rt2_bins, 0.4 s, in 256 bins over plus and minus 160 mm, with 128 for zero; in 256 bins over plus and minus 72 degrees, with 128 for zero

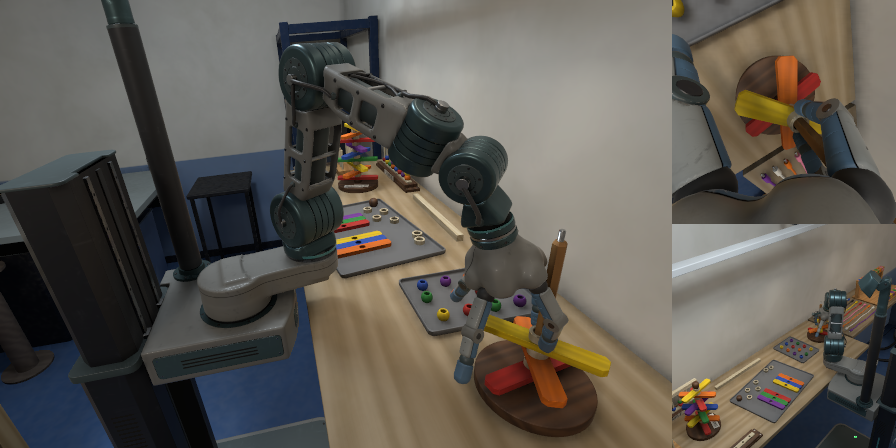R 500 -280 113, 31 -14 -94, 30 -93 24, 139, tips 0 -126 136, 32 0 163, 0 32 162, -126 0 136. Base. Camera 177 -643 498, 14 90 -42, 98 -19 -8

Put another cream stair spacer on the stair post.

0 128 128 128 128 128 128 29 128 128 128 133 128 129 128 133 129 128 128 128 128 128 128
